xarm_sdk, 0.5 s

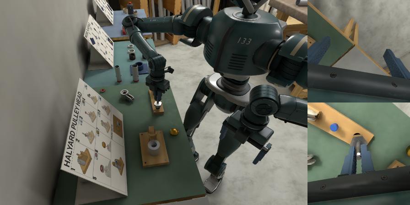R 296 -203 90, -1 0 -100, -20 98 0, 11. L 350 248 214, -1 -1 -100, 0 100 -1, 110. Base. Camera 773 333 746, -46 -55 -69, -75 66 -2
right.set_servo_cartesian([296.4, -203.0, 90.1, 179.8, -0.6, -168.4])
right.set_gripper_position(85)
left.set_servo_cartesian([350.2, 247.9, 214.2, -179.7, -0.4, 179.9])
left.set_gripper_position(850)
base.move(0.0, 0.0, 0.0)

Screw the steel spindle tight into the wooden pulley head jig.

right.set_servo_cartesian([370.5, -131.7, 150.0, 179.9, -0.3, -135.3])
right.set_gripper_position(3)
left.set_servo_cartesian([350.1, 248.4, 213.9, -179.7, -0.4, 179.9])
base.move(-0.1, 0.1, 0.0)
